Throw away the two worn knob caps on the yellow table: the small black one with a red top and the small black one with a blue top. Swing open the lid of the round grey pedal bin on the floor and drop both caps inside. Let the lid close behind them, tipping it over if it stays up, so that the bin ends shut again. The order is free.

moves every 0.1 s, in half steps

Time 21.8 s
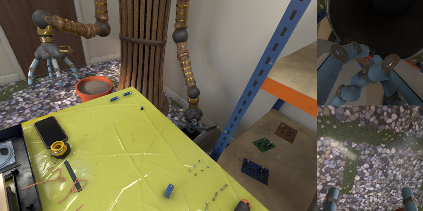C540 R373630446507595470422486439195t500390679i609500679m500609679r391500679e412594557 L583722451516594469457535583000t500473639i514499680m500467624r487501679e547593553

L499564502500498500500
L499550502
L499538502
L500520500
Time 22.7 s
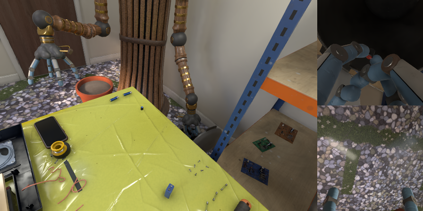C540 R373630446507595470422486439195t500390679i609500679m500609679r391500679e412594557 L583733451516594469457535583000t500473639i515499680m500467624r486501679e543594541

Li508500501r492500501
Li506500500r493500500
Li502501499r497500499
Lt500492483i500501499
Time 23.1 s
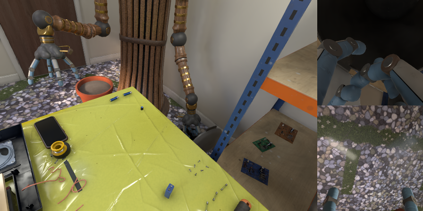C540 R373630446507595470422486439195t500390679i609500679m500609679r391500679e412594557 L583733451516594469457535583000t500473639i523499680m500467624r478501679e543594541

Lt500492484r500499500
hold
Li500500499
Lt500493483
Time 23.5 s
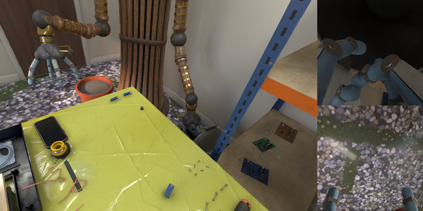C540 R373630446507595470422486439195t500390679i609500679m500609679r391500679e412594557 L583733451516594469457535583000t500473640i522500679m500466624r477500679e543594541

Lt500493482
hold
L497494501
L492476498
L485454494500502500500t500493483
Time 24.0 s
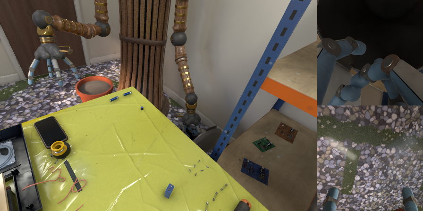C540 R373630446507595470422486439195t500390679i609500679m500609679r391500679e412594557 L582731450516594469457535583000t500473639i522500679m500467624r477500679e544594543

L474434490499506502500t500493484
L466418487499506502500
L464408486499506502500t500493483
L463404484499508502500e524488551
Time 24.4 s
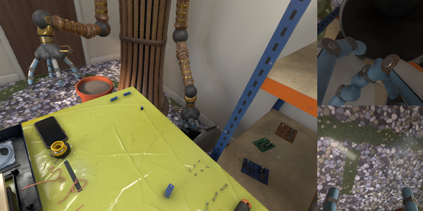C540 R373630446507595470422486439195t500390679i609500679m500609679r391500679e412594557 L575714448514594468460535585000t500473639i522500679m500467624r477500679e547592556

L463404484498508503500t500493482
L463404484498506503500
L463402484499506502500
L462402485499508502500
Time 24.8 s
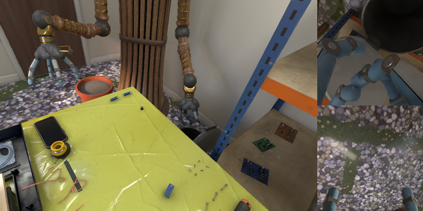C540 R373630446507595470422486439195t500390679i609500679m500609679r391500679e412594557 L567692444511594467464535586000t500473639i522500679m500467624r477500679e551590565

L462402485498508503500t500492483
L463402484496506502500
L463402484497506501500
L465404485499506502500
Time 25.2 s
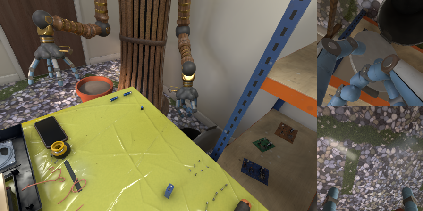C540 R373630446507595470422486439195t500390679i609500679m500609679r391500679e412594557 L558671440509593464468537587000t500473639i522500679m500467624r477500679e552589568

L463404484499508502500e505502491
L463402484499508502500t500493482e505504487
L462402483499508502500e498506480
L458404481499508502500e491506472
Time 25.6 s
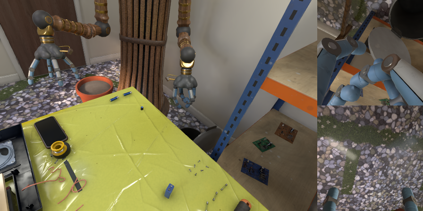C540 R373630446507595470422486439195t500390679i609500679m500609679r391500679e412594557 L550650437505593463473537589000t500473639i522500679m500466624r477500679e553589567

L452410479500510500500
L445414475500514500500t500492483
L437422473502518501500t500492484
L430430469503520499500
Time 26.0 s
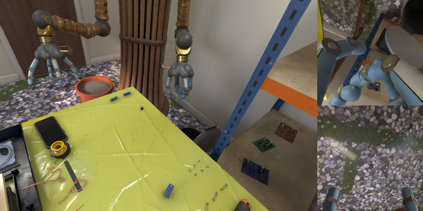C540 R373630446507595470422486439195t500390679i609500679m500609679r391500679e412594557 L538631431501593463482537591000t500473640i522500679m500467624r477500679e549591558

L422440467502524497500
L416448466502526497500t500493483
L412458464504528498500t500493482
L411468463504530498500
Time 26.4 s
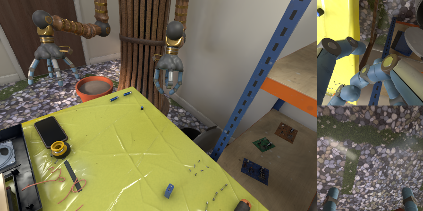C540 R373630446507595470422486439195t500390679i609500679m500609679r391500679e412594557 L519620424496594465501535594000t500473640i522500679m500466624r477500679e541594543

L415480463505528496500
L422486467505526496500
L433488473504524498500t500493483
L446490478501520498500t500493484
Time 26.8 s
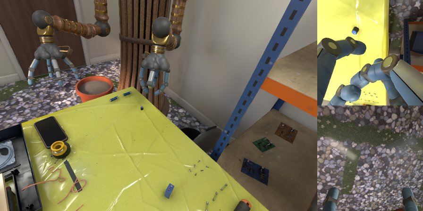C540 R373630446507595470422486439195t500390679i609500679m500609679r391500679e412594557 L502616416493595469521532592000t500473639i522500679m500467624r477500679e532593529

L459492483501514498500
L467494488501510498500t500493483
L482496495500506500500
Lt500493482
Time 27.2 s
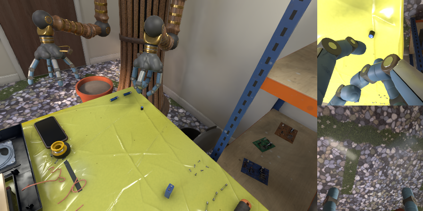C540 R373630446507595470422486439195t500390679i609500679m500609679r391500679e412594557 L494615413491595471529530591000t500473639i522500679m500466624r477500679e528592524

hold
hold
hold
L500522496t500492483
